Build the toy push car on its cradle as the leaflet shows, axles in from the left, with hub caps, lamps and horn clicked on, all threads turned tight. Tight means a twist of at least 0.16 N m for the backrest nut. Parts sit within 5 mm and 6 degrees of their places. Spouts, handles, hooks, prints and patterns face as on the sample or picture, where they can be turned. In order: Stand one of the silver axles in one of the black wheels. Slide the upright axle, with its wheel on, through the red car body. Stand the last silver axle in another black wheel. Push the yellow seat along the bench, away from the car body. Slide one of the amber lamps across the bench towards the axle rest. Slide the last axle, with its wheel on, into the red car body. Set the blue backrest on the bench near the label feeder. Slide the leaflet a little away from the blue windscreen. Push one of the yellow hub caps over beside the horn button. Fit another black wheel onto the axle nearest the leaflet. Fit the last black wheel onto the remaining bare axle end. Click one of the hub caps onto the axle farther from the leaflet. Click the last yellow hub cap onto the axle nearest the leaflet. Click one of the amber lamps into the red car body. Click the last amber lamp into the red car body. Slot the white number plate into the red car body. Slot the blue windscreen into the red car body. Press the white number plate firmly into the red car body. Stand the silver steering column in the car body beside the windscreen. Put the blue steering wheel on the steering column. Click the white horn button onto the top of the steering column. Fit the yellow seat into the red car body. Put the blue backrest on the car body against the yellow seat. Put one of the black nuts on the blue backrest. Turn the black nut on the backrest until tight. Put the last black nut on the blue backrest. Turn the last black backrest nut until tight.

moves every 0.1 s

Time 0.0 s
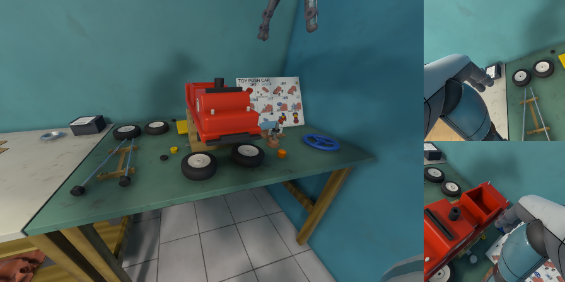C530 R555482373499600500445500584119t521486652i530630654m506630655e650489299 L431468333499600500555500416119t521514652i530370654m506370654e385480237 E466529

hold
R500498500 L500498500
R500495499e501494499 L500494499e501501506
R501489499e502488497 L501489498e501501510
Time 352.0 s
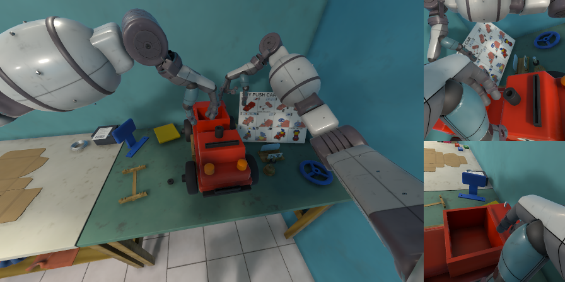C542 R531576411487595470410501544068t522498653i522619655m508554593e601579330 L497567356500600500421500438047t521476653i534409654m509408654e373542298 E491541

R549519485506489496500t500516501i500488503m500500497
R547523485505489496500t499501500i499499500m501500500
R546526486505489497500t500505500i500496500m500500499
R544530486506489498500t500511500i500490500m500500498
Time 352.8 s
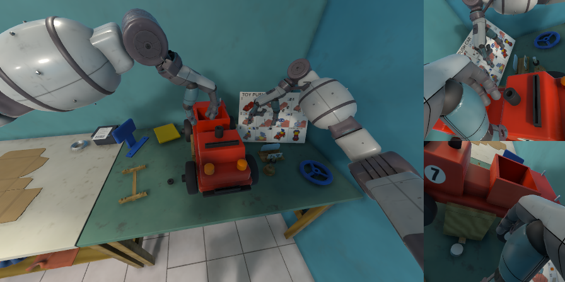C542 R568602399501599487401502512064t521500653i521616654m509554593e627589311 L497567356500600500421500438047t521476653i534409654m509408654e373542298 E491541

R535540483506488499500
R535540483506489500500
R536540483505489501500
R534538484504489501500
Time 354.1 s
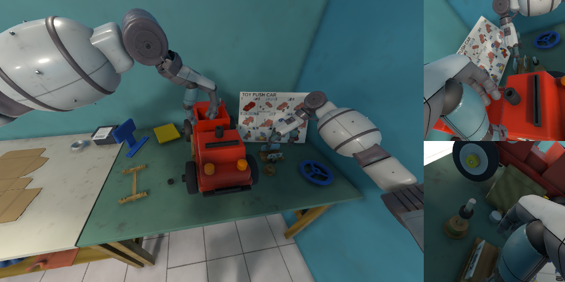C542 R592629388500600501401500487065t522500653i522616654m509554593e642597290 L497567356500600500421500438047t521476653i534409654m509408654e374542298 E491541

R499519495499499500500
R499525495
R499526496
R499523498
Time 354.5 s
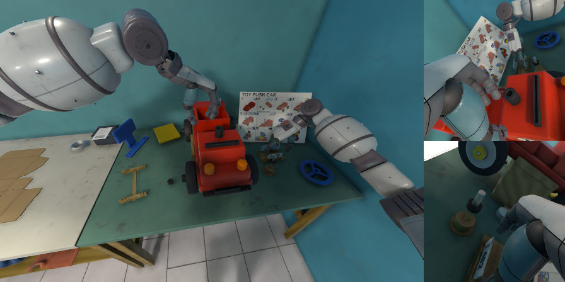C542 R592638386500600500401500486065t522500653i522616654m509554593e642601288 L497567356500600500421500438047t521476653i534409654m509408654e374542298 E491541

R500517499
R500509500
hold
hold
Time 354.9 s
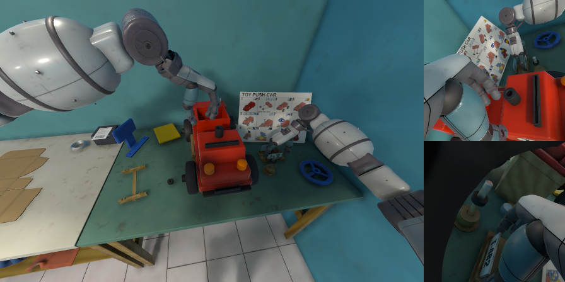C542 R591643386500600500401500486065t522500653i522616654m509554593e641602287 L497567356500600500421500438047t521476653i534409654m509408654e374542298 E491541

hold
R499499499t500505500i500495500
R499499498t500506500i500494500
R499499498t500506500i500494500
Rt500506500i500494500
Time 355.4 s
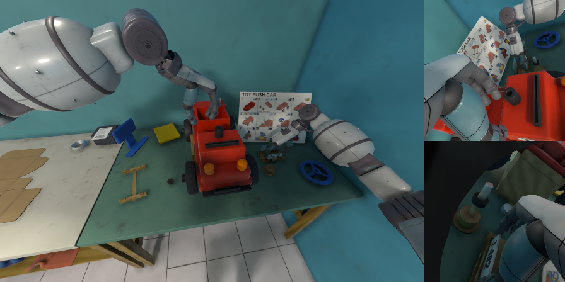C542 R591643386500600500401500486057t522505653i522611654m509554593e642602287 L497567356500600500421500438047t521476653i534409654m509408654e374542298 E491541

Rt500506500i500494500
Rt500506500i500494500
Rt500504500
Rt500511500i501488500m500500497
Rt500518500i501481500m500499496
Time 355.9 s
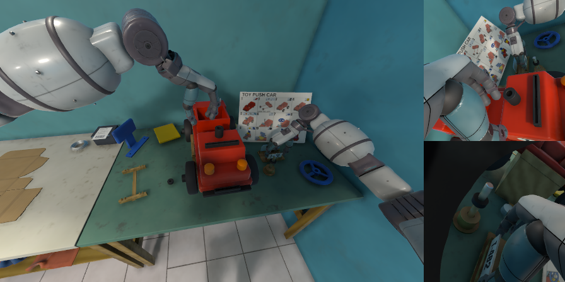C542 R591643386500600500401500486052t522509653i521606654m509554592e642602287 L497567356500600500421500438047t521476653i534409654m509408654e374542298 E491541

Rt501520499i502480499
Rt501522499i502479499m500500496
Rm500500496
Rm500500496
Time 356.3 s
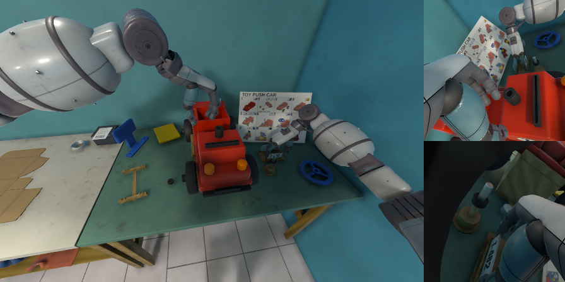C542 R591643386500600500401500486050t522509653i521606655m509554586e642602287 L497567356500600500421500438047t521476653i534409654m509408654e374542298 E491541

Rm500500496
hold
R500499500m500500496 L500501502
R500488500 L499503512
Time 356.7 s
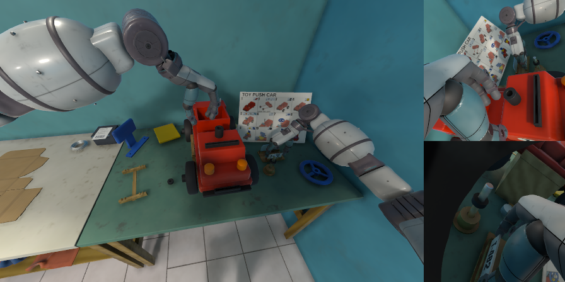C542 R591642386500600500401500486050t521509653i521606655m509554582e642602287 L497567356500600500421500438047t521476653i534409654m509408654e374542298 E491541

R499475499m500500497e505489503 L497505525
R495464496e507486503 L495507539
R489458492499500500500m500501498 L494509549
R482455486498499500500 L494511554
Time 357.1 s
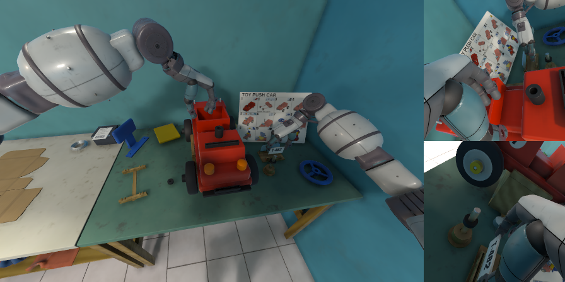C542 R588627383500600499401500486051t521509653i521606655m509555580e644598288 L495571373500600499421500438047t521476653i534409654m509408654e378545301 E491541

R477455481 L493511556e519505515
R475456478498499501500 L493511555e520503515
R474456476497499501500 L494510555e523503516
R474457476497499501500 L494511555e526504517
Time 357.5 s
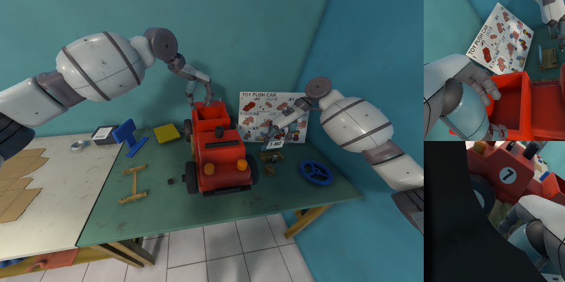C542 R578608373500600497401500485051t521509653i521606655m509555579e645594289 L493575397500600499421499438047t521476653i534409654m509408654e387547308 E491541

R473458475497499501500 L494511556e528503517
R472460474497500501500 L494511556
R471461473497499501500 L494511554502499501500
R471463471497499500500 L494512550
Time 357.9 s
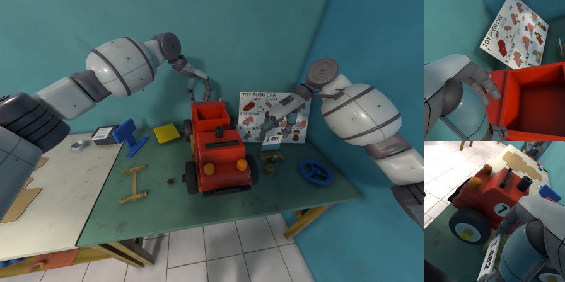C542 R566591362501600494401500484051t521509653i521606655m509555579e645591292 L491580420500600499422499438047t521476653i534409654m508408654e401548316 E491541

R470466468 L495513542
R468472464498499500500 L497516525e518503508
R467478460498499500500 L499517509
R465483458497499500500 L499510501
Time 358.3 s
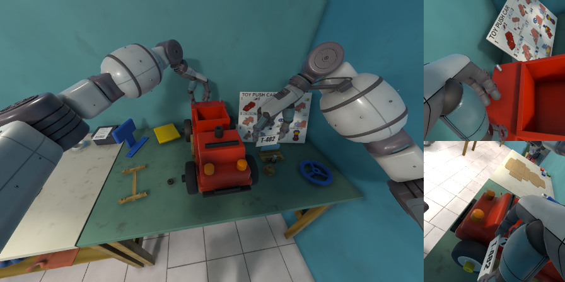C542 R553580346502600492402501483051t521509653i521606655m509555579e643589295 L490586429499600500422499438047t521476653i534409654m508408654e410550320 E491541

R464488458
R462494459498500500500
R461499460
R459505463498501500500
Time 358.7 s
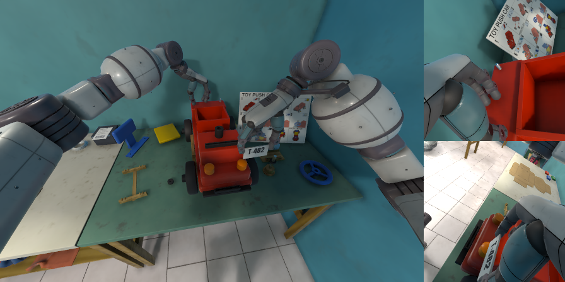C542 R537578329504600491402502483051t521509653i521606655m509555579e639591299 L490586429499600500422500438047t521476653i534409654m508408654e409551320 E491541

R458512466499501501500
R460522471502501502500
R465531478504501503500
R472537485506501503500 L501500500
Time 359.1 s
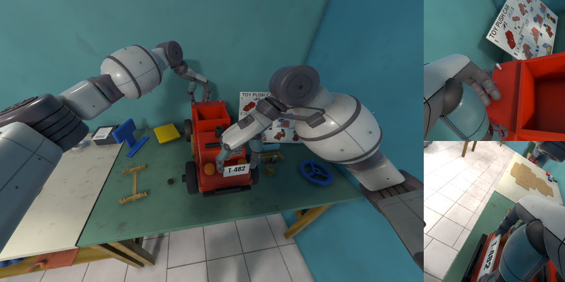C542 R522588319502600494401501484051t521509653i521606655m509555579e634597300 L490586429499600500422500438047t521476653i534409654m508408654e409550320 E491541

R480538491506501503500
R488532496504501502500
R495523499502500501500
R499512500501500501500
